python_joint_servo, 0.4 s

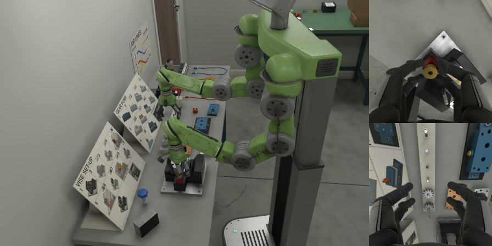R joints 26 -17 81 38 134 128 -57, 462 -381 131, 0 1 -100, -97 25 1, 69, tips 19 -43 147, 18 43 147, -18 43 147, -18 -43 146. L joints -24 -8 45 77 63 -151 -155, 447 37 116, -1 0 -100, 48 -88 0, 25, tips 18 22 147, 18 -19 147, -18 -22 147, -18 20 146. Torso joints 821. Base. Camera 447 1146 1196, -3 -81 -59, -99 9 -7
right.servo_j([0.449, -0.301, 1.417, 0.666, 2.344, 2.238, -0.997])
right.gripper.move(0.069)
right.move_thumb(0.019, -0.043, 0.147)
right.move_index(0.018, 0.043, 0.147)
right.move_middle(-0.018, 0.043, 0.147)
right.move_ring(-0.018, -0.043, 0.146)
left.servo_j([-0.411, -0.146, 0.794, 1.337, 1.094, -2.633, -2.711])
left.gripper.move(0.025)
left.move_thumb(0.018, 0.022, 0.147)
left.move_index(0.018, -0.019, 0.147)
left.move_middle(-0.018, -0.022, 0.147)
left.move_ring(-0.018, 0.020, 0.146)
torso.move(0.821)
base.move(0.000, 0.000, 0.000)

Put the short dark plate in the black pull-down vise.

right.servo_j([0.448, -0.299, 1.416, 0.664, 2.344, 2.238, -0.996])
right.gripper.move(0.070)
right.move_ring(-0.018, -0.043, 0.147)
left.servo_j([-0.384, -0.195, 0.989, 1.229, 1.183, -2.735, -2.500])
left.gripper.move(0.023)
left.move_thumb(0.018, 0.020, 0.147)
left.move_index(0.018, -0.020, 0.147)
left.move_middle(-0.018, -0.020, 0.147)
left.move_ring(-0.018, 0.020, 0.147)
